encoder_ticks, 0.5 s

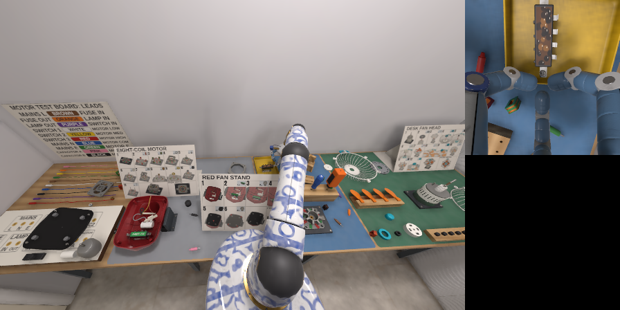R joints 33 71 -9 43 23 76 -8, 584 -309 880, 3 28 -96, 81 -57 -14, 14, tips 0 -15 132, 13 8 133, -13 7 133. Torso joints 585. Base. Head -15 45. Camera 19 129 1612, 68 -18 -71, -26 -97 0
2424,2860,1947,2536,2309,2912,1955,14,0,-15,132,13,8,133,-13,7,133,585,0,0,2048,1877,2561

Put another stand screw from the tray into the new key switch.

2424,2861,1949,2543,2312,2897,1955,15,0,-16,133,13,8,133,-13,7,133,585,0,0,2048,1878,2561
